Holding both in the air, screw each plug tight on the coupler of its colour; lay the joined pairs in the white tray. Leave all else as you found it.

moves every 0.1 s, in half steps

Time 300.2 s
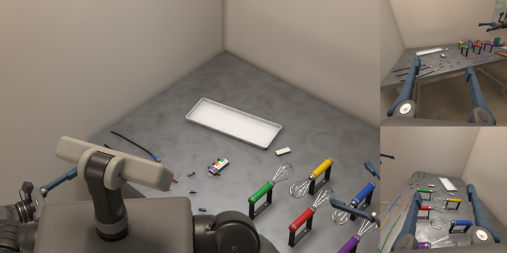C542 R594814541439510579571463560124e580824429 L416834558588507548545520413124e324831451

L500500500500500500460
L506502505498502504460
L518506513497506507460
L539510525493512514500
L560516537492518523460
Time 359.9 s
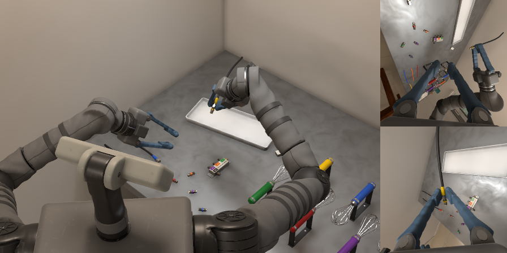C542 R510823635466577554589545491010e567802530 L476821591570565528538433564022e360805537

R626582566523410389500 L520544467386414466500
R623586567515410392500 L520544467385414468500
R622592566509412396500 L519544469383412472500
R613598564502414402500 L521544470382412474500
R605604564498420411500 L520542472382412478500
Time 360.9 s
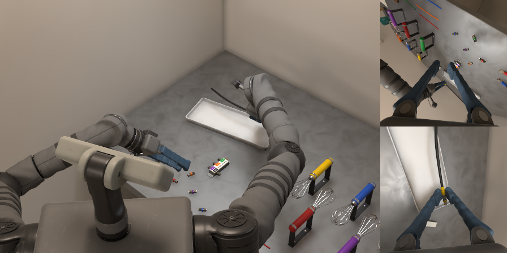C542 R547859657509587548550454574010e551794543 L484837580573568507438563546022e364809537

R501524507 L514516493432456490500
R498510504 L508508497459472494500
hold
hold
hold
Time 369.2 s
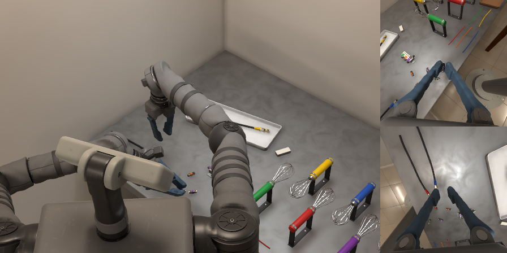C542 R465851629496600509574497567022e513785553 L481846566571570503477528407007e356804536

R446592488493506501500 L427462490560514504500
R462582491496506500500 L428468493561514506500
R476562495 L431474496558512509500
R488538497 L432478499557512511500
L436482505553510514500
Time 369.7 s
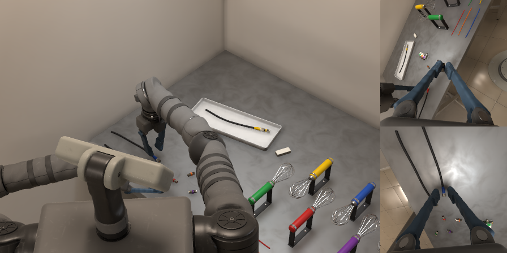C542 R457866627496600505576500565022e501791551 L467839564570568525467560427007e341803528

L439488511548508516500
L451492515538506513500
L468498512
L483500508
L494500504
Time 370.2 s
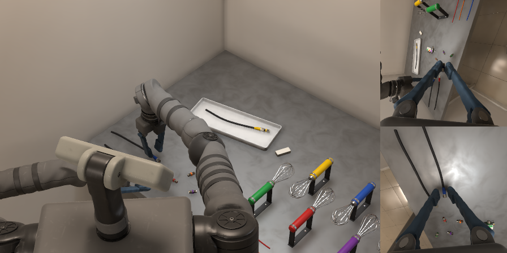C542 R457867627496600506576500565022e501792551 L458838566566565537459573445007e334802522

L499500502502500501500
hold
hold
L500500500
hold
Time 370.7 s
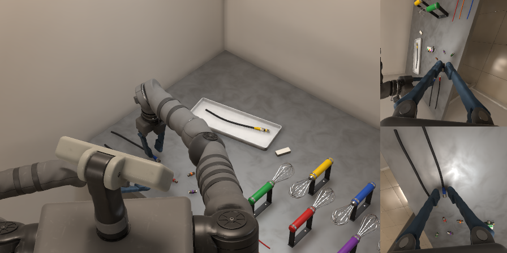C542 R457867627496600506576500565022e501792551 L458838566565565538459573445007e334802522

hold
R499512502
R499524502
R497536501
R498540499500502500500
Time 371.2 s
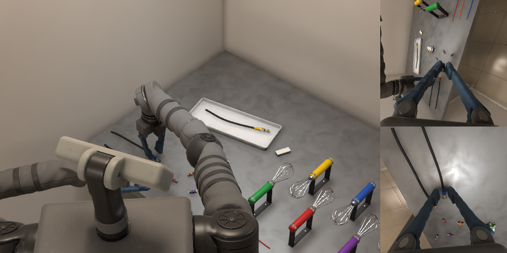C542 R457870627496600505576500565022e499793551 L458838566565565538459573445007e334802522

R498534499
R500526500
hold
hold
hold
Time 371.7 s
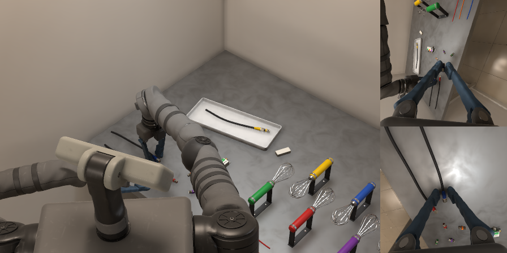C542 R457874627496600506577500564022e496794550 L458838566565565538459573445007e334802522

hold
hold
hold
R498506499500500500490
R498506499500500500490
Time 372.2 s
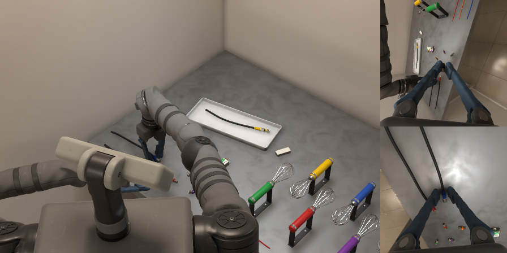C542 R457874627496600505577500564022e496794550 L458838566566565538459573445007e334802522

R498506499499500502490
hold
R500504500500500500486
R500504500
hold
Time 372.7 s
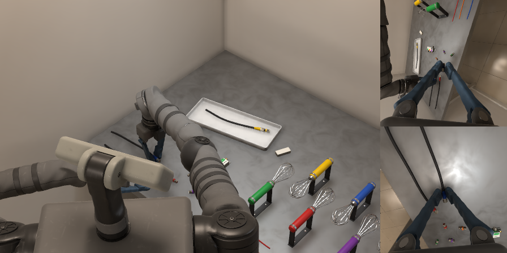C542 R457874627496600505577500564010e496794550 L458838566565565538459573445007e334802522

hold
R500502500
R500488500 L503492508508500502500
R503468499 L506482516516502503500
R511432496 L515464529532504506500
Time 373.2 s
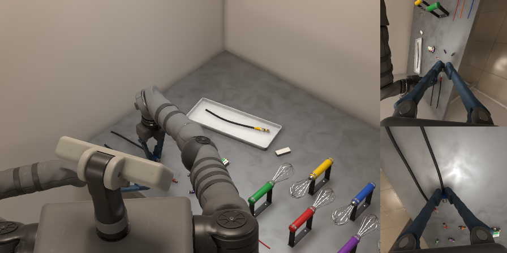C542 R457873627496600505577500564009e497794550 L458837567565565540459574447007e335802522

R519400491499502502500e585474516 L522446543549504509500
R534378485500516509500 L527432555560504513500
R548366478499534517500 L531424561570504515500
R559368473496558527500 L533420566573502519500
R564376468491578538500 L537420568574500521500
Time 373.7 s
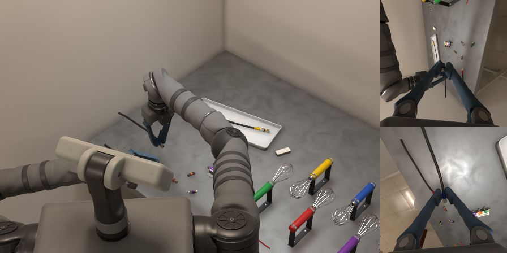C542 R463851624490599507585504553009e519789552 L463825577562552560450584479007e341804527

R564388466485596546500 L538420571572496525500e565508539
R565398464479606554500 L539422571573494528500e571502542
R564406466470612559500 L541426572570492530500
R563414465464614563500e604564443 L544430571569490532500
R560420466455614563500e585570441 L547440570563488531500
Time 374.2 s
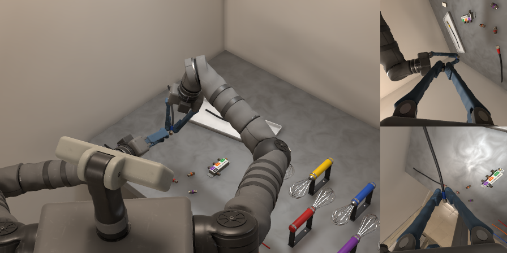C542 R475831618462592511591539486009e545795545 L471810591552529581434574516007e354804535

R558426465448612564500e570576440 L548452567556486531500
R556428466439606564500e554574441 L543470555542488524500
R549432466436598565500 L536486541530490516500
R537440469442580557500 L526498525
R524452472452560546500 L515504516
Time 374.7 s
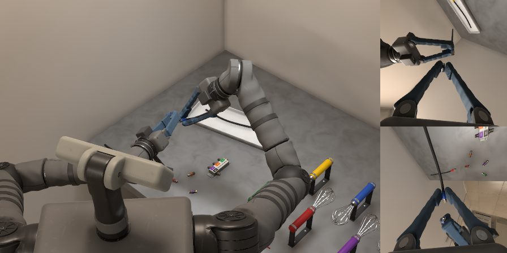C542 R485818611435575515537548421009e556809534 L478804602542512590423556529007e368804540

R512466479467536529500
R503478488482520516500 L503504504
R499488493490508507500
hold
hold
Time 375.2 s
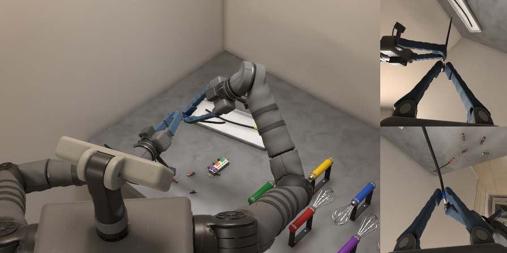C542 R486813608429568516517539410009e557813532 L479805603542511590422556529007e369805541

hold
hold
hold
hold
hold
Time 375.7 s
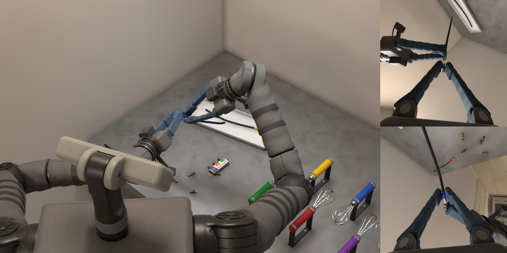C542 R486813608429568516517539409009e557813532 L479805603542512590422556529007e369805541

hold
hold
hold
hold
hold
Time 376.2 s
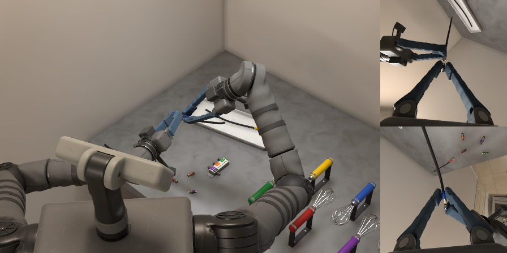C542 R486813608429568516517539410009e557813532 L479805603542512590422556529007e369805541

hold
hold
hold
hold
hold
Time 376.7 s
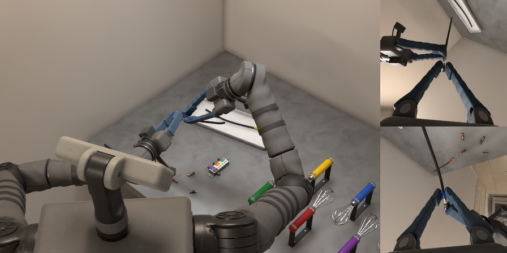C542 R486813608429568516517539410009e557813532 L479805603542512590422556529007e369805541

hold
hold
hold
hold
hold
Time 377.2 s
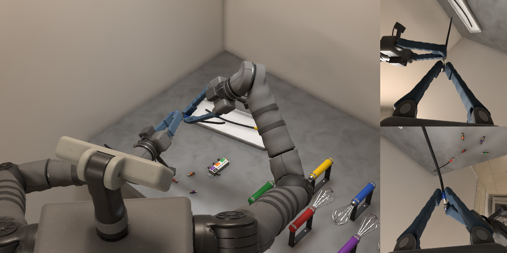C542 R486813608429568516517539410009e557813532 L479805603542512590422556529007e369805541

hold
hold
hold
hold
hold
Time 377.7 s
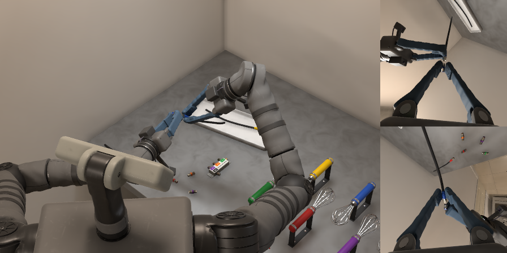C542 R486813608429568516517539410009e557813532 L479805603542512590422556529007e369805541

hold
hold
hold
hold
hold
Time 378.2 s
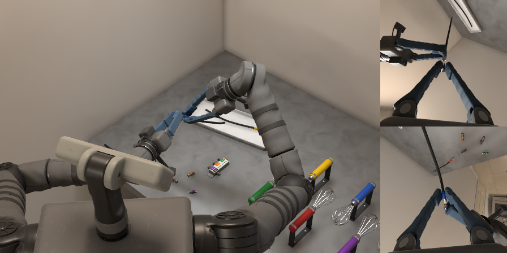C542 R486813608429568516517539410009e557813532 L479805603542512590422556529007e369805541

hold
hold
hold
hold
hold
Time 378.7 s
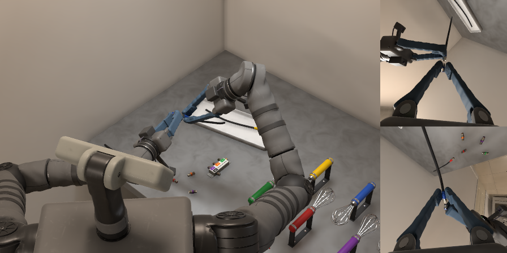C542 R486813608429568516517539410009e557813532 L479805603542512590422556529007e369805541

hold
L504504502
L507508503
L509510504
L506508505
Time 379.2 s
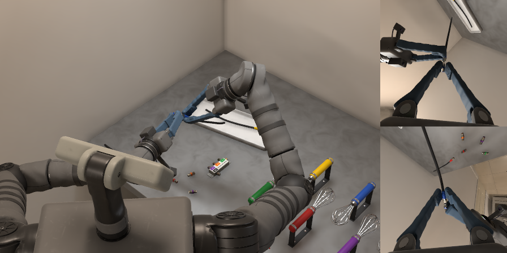C542 R486813608429568516517539410009e557813532 L480806603542512590422556529007e370805541

L505506504
L503506504
L504504502
hold
hold
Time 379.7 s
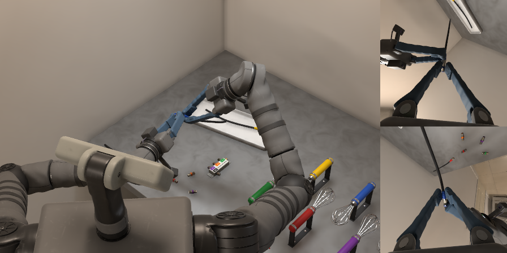C542 R486813608429568516517539410009e557813532 L481807604542512590422556529007e370806541

hold
hold
hold
L502502501
hold
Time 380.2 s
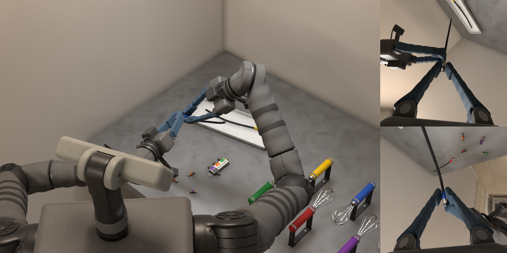C542 R486813608429568516517539410009e557813532 L481807604542512590422556529007e371806541

L504504502
hold
hold
hold
hold
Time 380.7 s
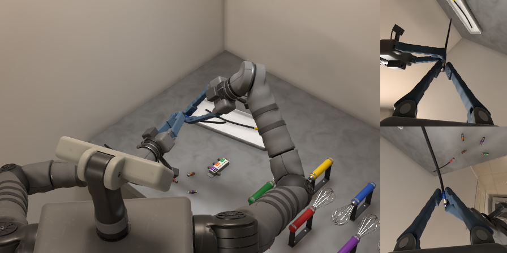C542 R486813609429569516517539410009e557813532 L481807604542511590422556529007e371806541

hold
hold
L502502501500500500512
hold
hold
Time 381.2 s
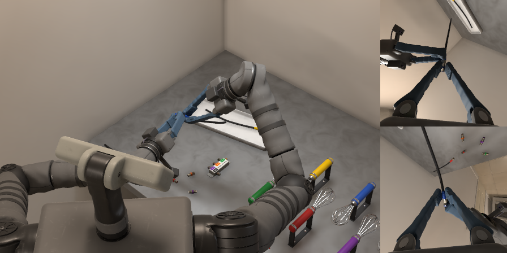C542 R486813609429569516517539410009e557813532 L481807604542511590422556529007e371806541

hold
hold
hold
L498498499496502503500
L498498499491506505500e486472507
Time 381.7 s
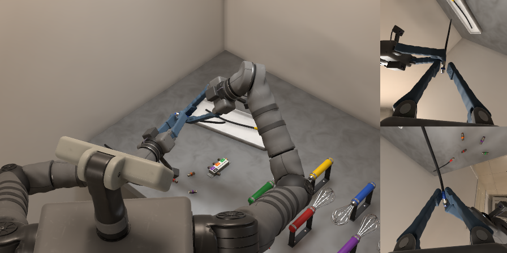C542 R486813608429568516517539410009e557813532 L482808604542512590422556529020e371806541

L496496498484512506500e475454510
L496496500476516509500
L495494497471520511500
L496492498468522512500
L495494497467522513500
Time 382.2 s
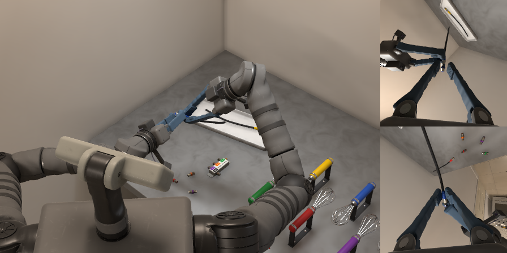C542 R486813608429568516517539410009e557813532 L481807604549527583422555529020e365795543

L496494498468522512500
L496496498468522512500e474410508
L498496499471522511500
L500496500471520511500
L500496500473520511500
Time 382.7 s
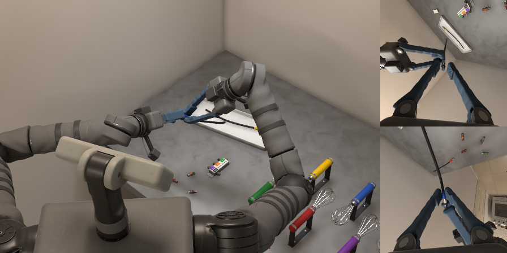C542 R486813608429568516517539410009e557813532 L480806604557546568422555529020e361779544

L500496500473518510500
L501496503473518510500
L501498503473518510500
L501498503473518510500
L501498503476516509500
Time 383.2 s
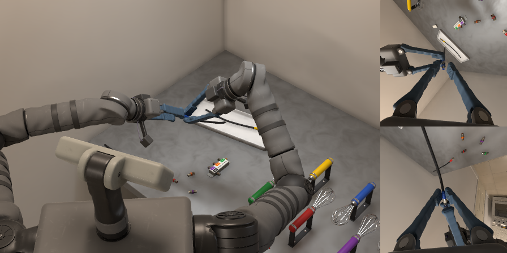C542 R486813608429568516517539410009e557813532 L480806604561561551421555528020e361768545

L502498501480514506500
L502500501473498496500
L502500501457470480500
L502498501439442465500e506488501
L500500500426424454500e503488499
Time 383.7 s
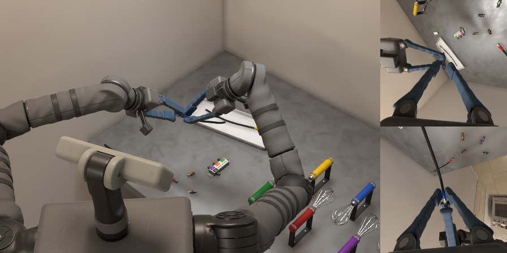C542 R486813608429568516517539410009e557813532 L481806604562567541424565509020e363765545

L500500500422418450500
L500502500420416449500
L500500500420414449500
L500500500422414450500
L501500498434428458500
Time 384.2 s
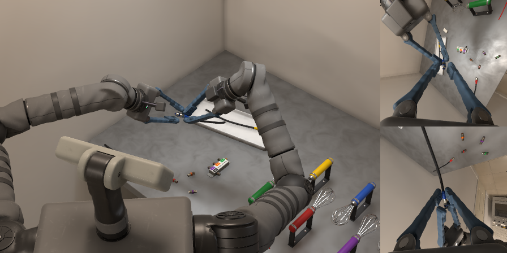C542 R486813608429568516517539410009e557813532 L481806604562567540464570438020e363763545

L500500500456452471500
hold
hold
hold
hold
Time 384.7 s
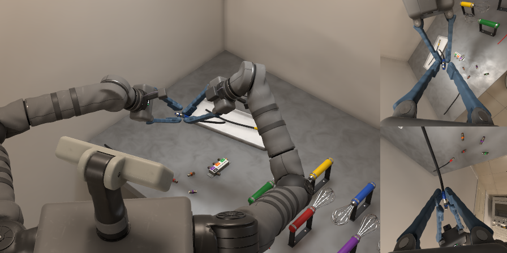C542 R486813608429568516517539410009e557813532 L481806604562567541488560421020e363763545

hold
L500500500500500500480
hold
L501500498
hold
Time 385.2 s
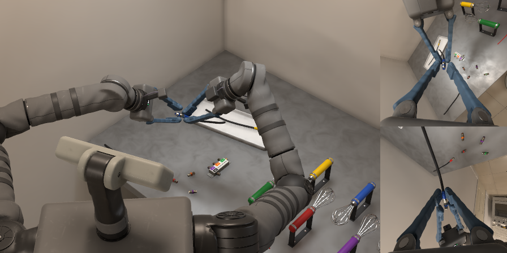C542 R486813608429568516517539410009e557813532 L481806604562567541488559421014e363763545

hold
hold
R500500500500500500510 L500500500
R500500500500500500508
hold
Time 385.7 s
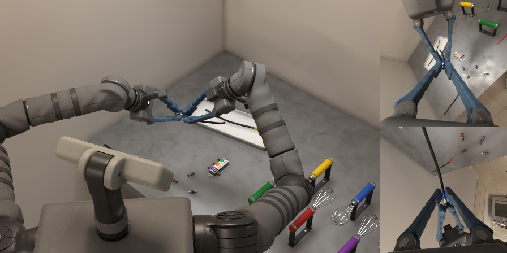C542 R486813608429568516518539410009e557813532 L481806604562567541488560421008e363763545

hold
hold
hold
L500500500502502501500
R496496498500498504500 L500500500517518510500
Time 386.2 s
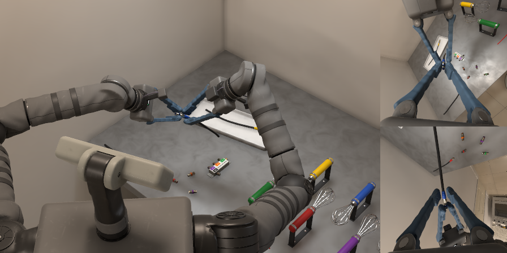C542 R486813608429568516517539410017e557813532 L481806604562567541488560421008e363763545

R491494496498496508500 L500500500535538523500
R486490493499496513500 L500500500551556533500
R486490493499496513500 L500500500558562536500
R487490494498496510500 L500500500545548527500
R493494497 L500500500527528517500
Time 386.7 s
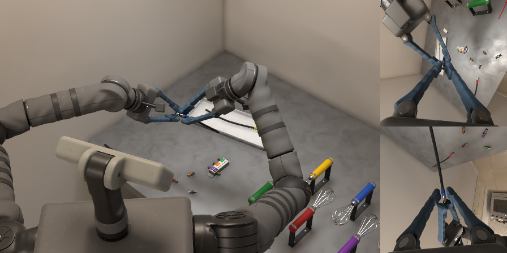C542 R484811607424564513517539410017e556814532 L481806604562567541455573449008e363764545

hold
hold
hold
hold
R500500500500500500483
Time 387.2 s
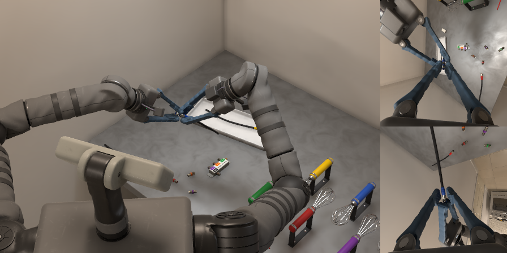C542 R484811607423563512517539409017e555814532 L481806604562567541450574455008e363764545

hold
hold
hold
hold
hold
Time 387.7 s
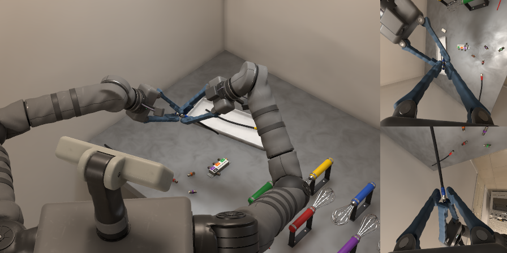C542 R484811607423563512517539409017e555814532 L481806604562567541450574455008e363764545

hold
hold
L498500499502504501500
L498500499524526515500
L500500500553558534500
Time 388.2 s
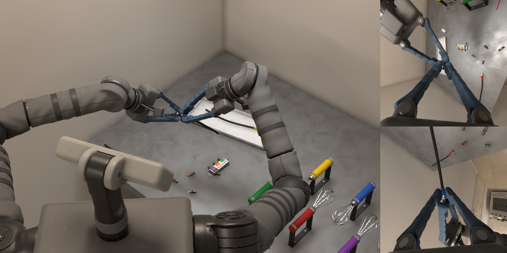C542 R484811607423563512517539409010e555814532 L481806604562567541447574458008e363764545

L500500500580584551500
L500500500594598559500
L500500500598604564500
L500500500600606565500e500496500
L500500500600608565500
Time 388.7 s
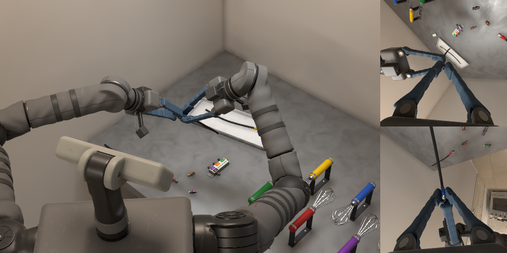C542 R484811607423563512517539410010e555814532 L481806604562567541422548540008e363765545

L500500500600608565500
L500500500600608565500
L500500500600606565500
L500500500602606565500
L500500500602608565500
